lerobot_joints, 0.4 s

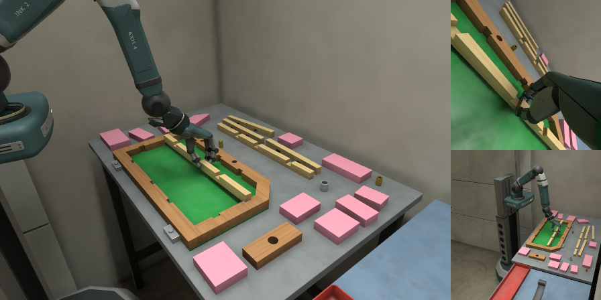R joints 7 45 125 -27 -23, 535 -55 43, 2 -24 -97, 98 20 -3, 13, tips 16 31 124, 21 58 126, 5 60 125. Torso joints 745. Base. Camera 297 -835 524, 33 82 -48, 92 -39 -5
{"j1.pos": 6.7, "j2.pos": 44.6, "j3.pos": 124.9, "j4.pos": -26.9, "j5.pos": -23.2, "grip.pos": 14, "thumb_x.pos": 15.6, "thumb_y.pos": 30.8, "thumb_z.pos": 124.3, "index_x.pos": 21.4, "index_y.pos": 58.4, "index_z.pos": 125.7, "middle_x.pos": 4.9, "middle_y.pos": 59.5, "middle_z.pos": 125.1, "t1.pos": 745.4, "forward.pos": 0.0, "left.pos": 0.0, "turn_left.pos": 0.0}

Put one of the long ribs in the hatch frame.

{"j1.pos": 6.6, "j2.pos": 45.6, "j3.pos": 125.3, "j4.pos": -29.9, "j5.pos": -23.3, "grip.pos": 0, "thumb_x.pos": 19.4, "thumb_y.pos": 57.2, "thumb_z.pos": 114.1, "index_x.pos": 20.2, "index_y.pos": 40.9, "index_z.pos": 118.7, "middle_x.pos": 5.0, "middle_y.pos": 51.8, "middle_z.pos": 121.7, "t1.pos": 745.4, "forward.pos": 0.1, "left.pos": 0.0, "turn_left.pos": 0.0}
